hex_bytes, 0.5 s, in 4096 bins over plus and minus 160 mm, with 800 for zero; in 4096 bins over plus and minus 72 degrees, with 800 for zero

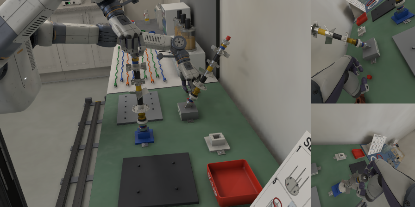R -96 298 990, 0 100 0, 63 0 -78, 14, tips 17 26 106, 17 67 107, 7 45 63, -10 43 56, -22 42 51. L 98 571 1270, 0 100 0, -41 0 91, 9, tips 17 -30 107, 18 -64 108, 7 -43 74, -10 -40 66, -21 -39 59. Camera 612, -4 43 90, 100 9 0

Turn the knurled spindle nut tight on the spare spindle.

8007FE73C7FA7FF824C247F07BB7FB7F18578018007E286480380083E7FB7F38348007FF800800800800E82800800800800800800800800800800800800800800800
